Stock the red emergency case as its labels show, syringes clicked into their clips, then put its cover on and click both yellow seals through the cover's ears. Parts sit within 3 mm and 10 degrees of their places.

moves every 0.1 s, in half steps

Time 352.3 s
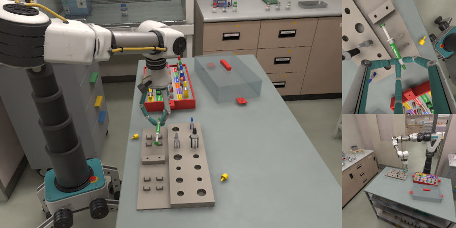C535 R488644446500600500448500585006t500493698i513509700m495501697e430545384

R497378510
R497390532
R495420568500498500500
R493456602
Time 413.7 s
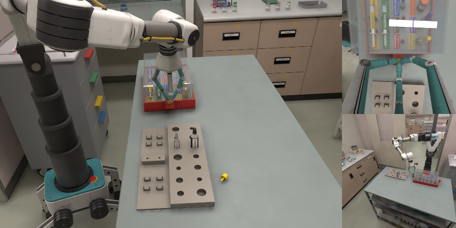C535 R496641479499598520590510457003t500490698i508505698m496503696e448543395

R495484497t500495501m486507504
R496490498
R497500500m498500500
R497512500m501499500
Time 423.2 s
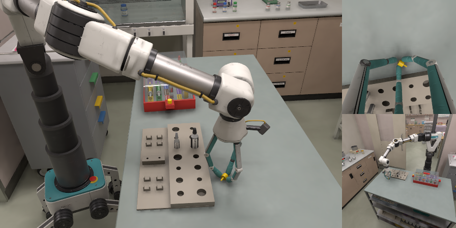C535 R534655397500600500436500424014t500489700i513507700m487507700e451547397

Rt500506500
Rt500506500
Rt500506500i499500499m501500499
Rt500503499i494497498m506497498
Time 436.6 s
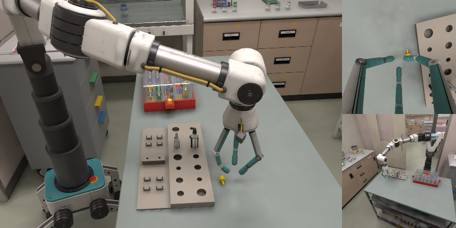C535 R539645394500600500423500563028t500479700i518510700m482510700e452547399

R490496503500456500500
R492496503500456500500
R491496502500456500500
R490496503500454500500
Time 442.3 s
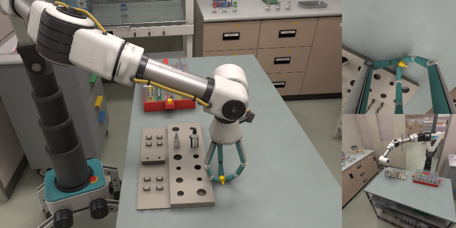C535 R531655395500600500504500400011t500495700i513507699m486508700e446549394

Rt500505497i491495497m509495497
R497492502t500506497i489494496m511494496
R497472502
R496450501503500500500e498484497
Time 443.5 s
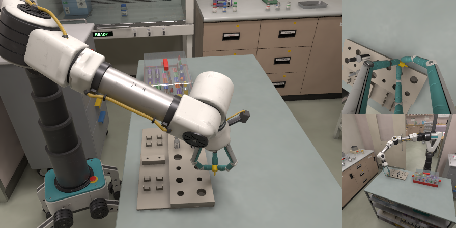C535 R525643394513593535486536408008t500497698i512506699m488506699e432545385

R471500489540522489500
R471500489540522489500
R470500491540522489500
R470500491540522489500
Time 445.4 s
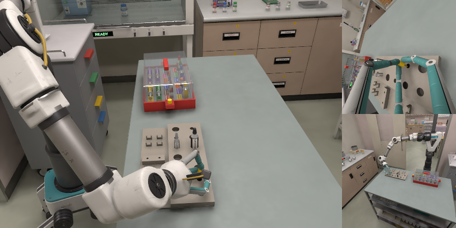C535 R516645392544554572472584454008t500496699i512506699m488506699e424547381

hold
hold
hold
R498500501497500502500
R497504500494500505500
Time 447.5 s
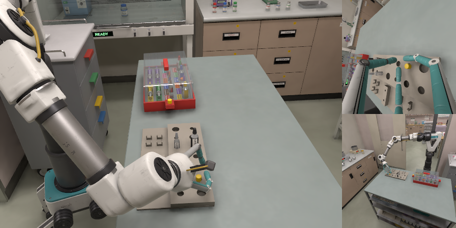C535 R516642392538562568470578445026t500484699i518510699m481510699e422544380

R502474506469478512500i500501500m500501500
R502482503465476514500t500498501m502499501
R501488504465474514500
R502490506464474516500m501500500
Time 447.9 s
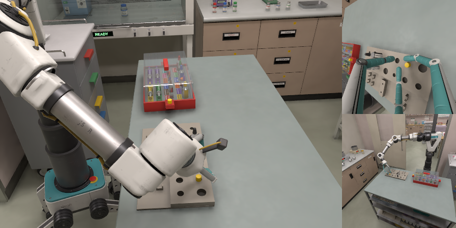C535 R516641392526576560473565429028t500480700i518510699m482510700e422543380

R501492507464474516500
R502492506464474516500
R501494507465474514500
R501494507464474513500
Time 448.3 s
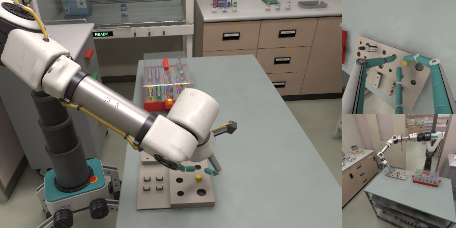C535 R516641392508590544481544412027t500481700i518510699m482510699e426544382

R501494507463474514500
R500494510463474514500
R502494509464474516500
R502496509464474516500
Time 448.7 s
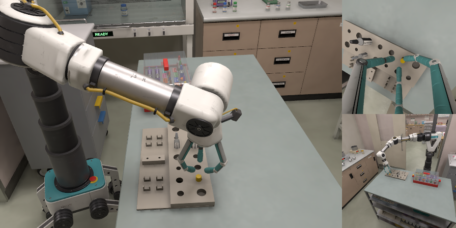C535 R516641392495597524493523403027t500481700i518510699m482510699e431545385

R501496507464474516500
R500496510464474513500
R499496508464474513500
R497496510464474513500e547502527
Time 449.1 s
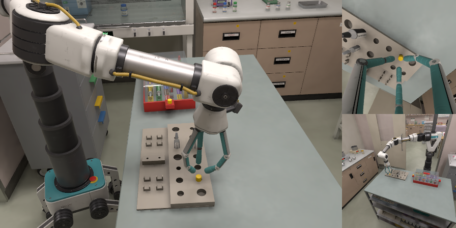C535 R515641391485599501507503400027t500481700i518510699m482510699e438546388

R500496510465476514500e547500531
R500498510465476514500
R499508508471480512500
R497516505478486507500
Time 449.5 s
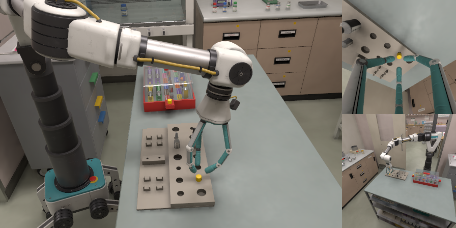C535 R515642391479596481521485403027t500481700i518510699m482510699e445545393

R497514502488492504500
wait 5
R496498501
hold
hold
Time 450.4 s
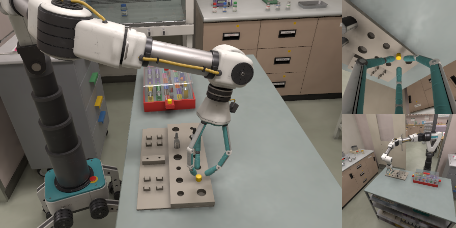C535 R515644391478595477523482404027t500481700i518510699m482510699e447546394

hold
R494496499505500493500
R492496499513500487500
R489496496522500480500
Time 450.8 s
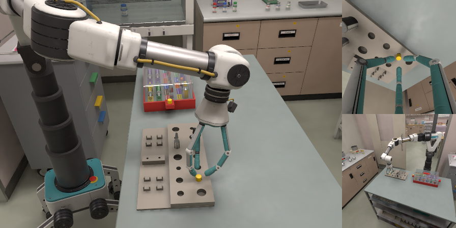C535 R515644391482596481523485404027t500481700i518510699m482510699e444546392

R486496495529500475500
R488498497529502472500
R488504497527502473500
R492518499519502482500
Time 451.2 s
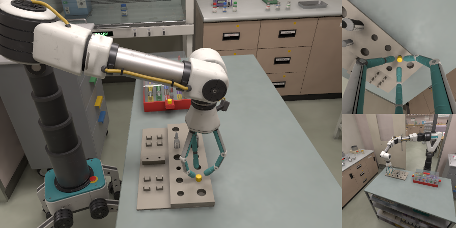C535 R514645391497600497521497402027t500481700i518510699m482510699e433543385

R493532501511500489500
R497528502
R497516502
R497502502500500500500
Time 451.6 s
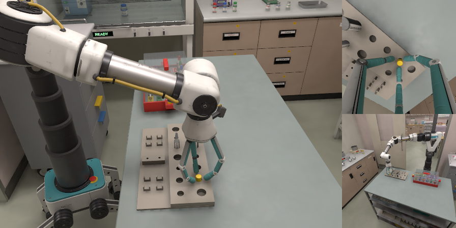C535 R514649391500600500521500402027t500481700i518510699m482510699e430544384

hold
hold
Rt500503500i499499501m502499500
Rt500506500i497498501m504497500
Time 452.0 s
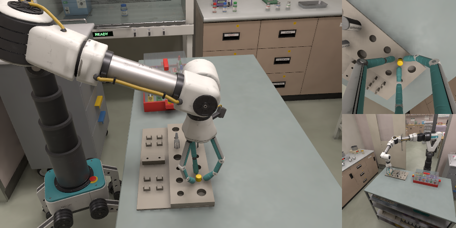C535 R514650391500600500521500402025t500482700i517510699m483510699e430544384

Ri496498500
Rt500506500i495497500m504498500
Rt500506500i495497500m504498500
Rt500506500i496498500m504498500
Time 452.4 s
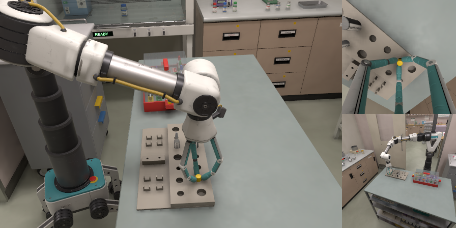C535 R514650391500600500521500402014t500489700i513507700m487507700e431544384

Rt500502500i499500500m501500500
Rt500504498i494496498m506497498
Rt500508496i489493495m511493495
Ri488493495
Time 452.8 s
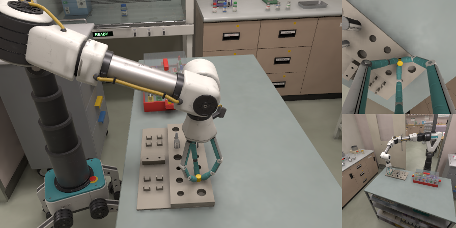C535 R514650391500600500521500402011t500491699i511506699m488506699e431544384

R497494502
R497478502m511495496
R497456502
R497426502
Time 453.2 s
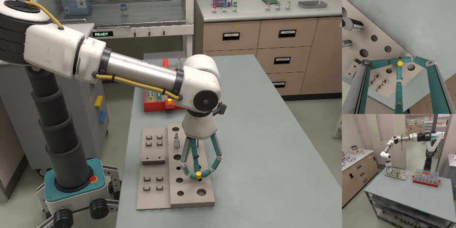C535 R514646391500600500521500402011t500491699i511506699m489507699e430543384

R497400502
R498378501
R497368505
R494370522
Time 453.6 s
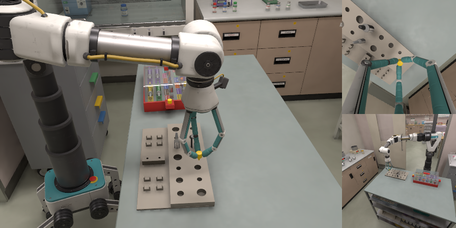C535 R514626392500600500521500402010t500491699i511506699m489507699e426540382

R490384546
R486420582497502500500
R481458612494502499500
R478486631493504501500
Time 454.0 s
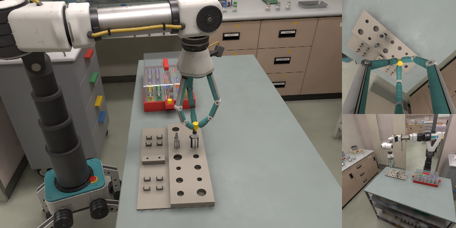C535 R512613405501600498520498402010t500491699i511506699m489507699e425539382

R479496638
R477498640496504501500
R477498640494504499500
R476498638
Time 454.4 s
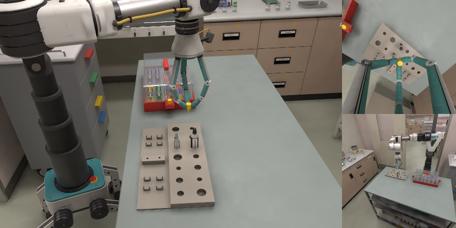C535 R509613429501600494517494402010t500491699i511506699m489507699e432540385

R477496640494502499500
R476498638e566502539
R476498638496502501500e573496547
R476496638497504500500
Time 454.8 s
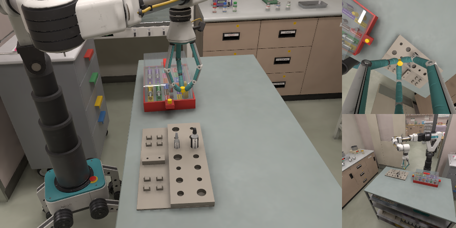C535 R506613452501600491516491402010t500491699i511506699m489507699e444541392

R477496640494504499500
R478498637494504499500
R479498638494502499500
R478498637496504498500
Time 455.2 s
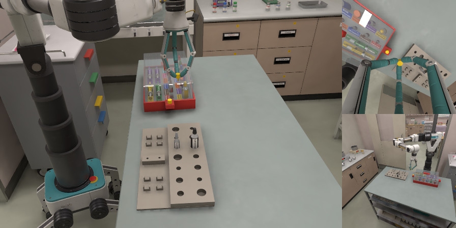C535 R503613476501599488514488402010t500491699i511506699m489507699e459542405

R476498638496504498500
R476498638496504498500
R476498638494502499500e569502614
R477498640494502499500e563502619
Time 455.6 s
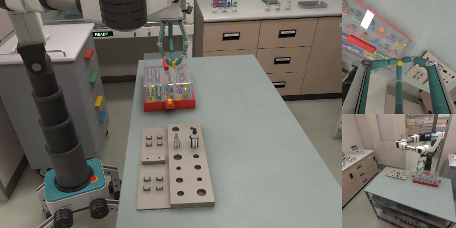C535 R500613499501599484512484402010t500491699i511506699m489507699e472543423

R477498640494502499500e555502622
R476498638496504498500e547502628
R478498637496504498500t500506499i488495496m512495496
R478498637496502498500
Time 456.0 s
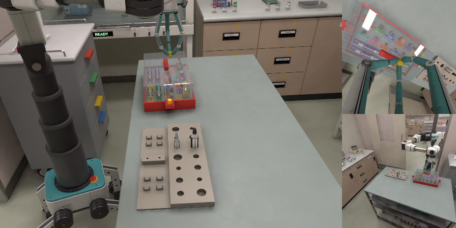C535 R496613523501598481510481402011t500491699i511506699m489507699e482543446

R478496637496502498500e523480640
R476498638496502498500e514474641
R478496637496504498500
R478498637496504498500
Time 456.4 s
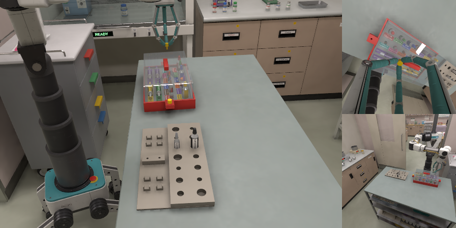C535 R494613544501598478509478403011t500491700i511507699m489507699e485540471

R478500637494504499500
R478510634494502499500
R479526626496502498500
R484562594
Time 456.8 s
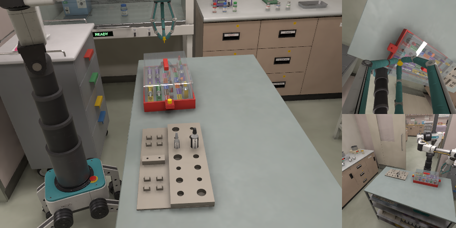C535 R490616569501597474507474404011t500491700i511507699m489507699e481540496

R488594555
R495606517499500498500
R498596494
R499576483
